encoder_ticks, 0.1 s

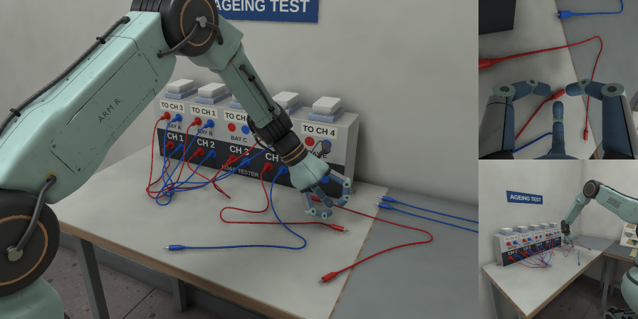R joints 1 42 88 120 -40 -5, 590 -156 41, 23 -56 -79, -66 -69 30, 27, tips 0 -22 133, 18 11 133, -19 10 132. Torso joints 218. Base. Camera -153 -468 546, 71 56 -43, 61 -79 -3
2065,2526,3051,3419,1593,1986,27,0,-22,133,18,11,133,-19,10,132,218,0,0,2048

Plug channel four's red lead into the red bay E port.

2065,2541,3045,3421,1575,2029,24,0,-19,132,16,9,132,-17,9,131,218,0,0,2048
